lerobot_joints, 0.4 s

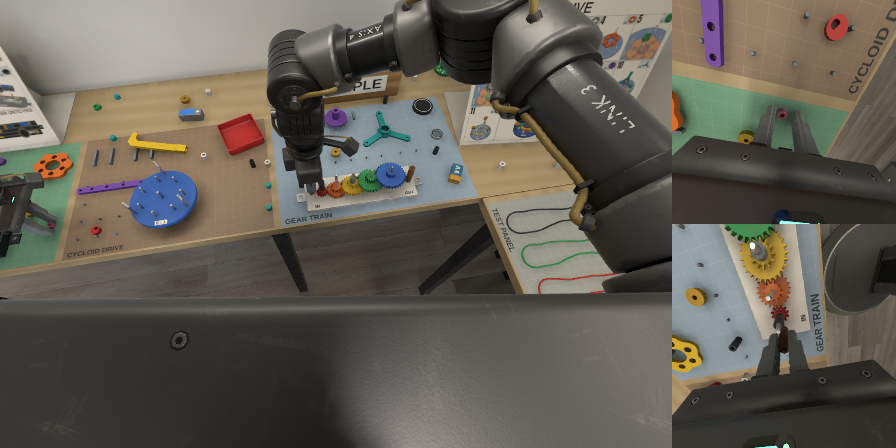R joints 91 -11 -115 80 -65 5 -97, 474 52 58, 0 0 -100, -99 -15 -1, 12. L joints 90 73 -124 78 -56 6 16, 398 645 15, 0 0 -100, -99 -15 0, 24. Torso joints 777. Base. Camera 105 -2 631, 42 0 -91, -1 -100 0
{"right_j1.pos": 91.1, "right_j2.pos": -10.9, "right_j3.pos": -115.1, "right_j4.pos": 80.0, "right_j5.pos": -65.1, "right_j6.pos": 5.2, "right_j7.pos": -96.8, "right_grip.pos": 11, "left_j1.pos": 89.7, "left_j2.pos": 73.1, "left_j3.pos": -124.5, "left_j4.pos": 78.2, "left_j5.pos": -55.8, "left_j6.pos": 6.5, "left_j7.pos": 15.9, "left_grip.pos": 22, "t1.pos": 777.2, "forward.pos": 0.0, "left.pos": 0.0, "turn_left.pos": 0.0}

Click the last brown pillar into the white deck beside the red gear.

{"right_j1.pos": 91.2, "right_j2.pos": -11.0, "right_j3.pos": -115.1, "right_j4.pos": 80.1, "right_j5.pos": -65.1, "right_j6.pos": 5.2, "right_j7.pos": -96.7, "right_grip.pos": 0, "left_j1.pos": 90.0, "left_j2.pos": 73.2, "left_j3.pos": -124.4, "left_j4.pos": 78.4, "left_j5.pos": -56.2, "left_j6.pos": 6.4, "left_j7.pos": 15.9, "left_grip.pos": 22, "t1.pos": 776.1, "forward.pos": 0.1, "left.pos": 0.0, "turn_left.pos": 0.0}
